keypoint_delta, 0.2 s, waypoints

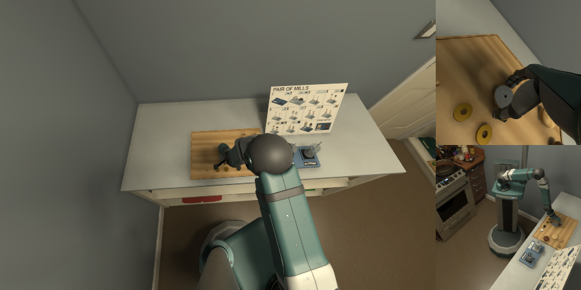R 30 859 384, 0 100 0, -25 0 97, 68, tips 15 5 124, 24 88 126, 6 88 125. Base. Head 62 62. Camera 885, 0 88 47, 100 0 0

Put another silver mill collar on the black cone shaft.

R500500500499500504501500495t500503500i500498500m500498500 B500500500
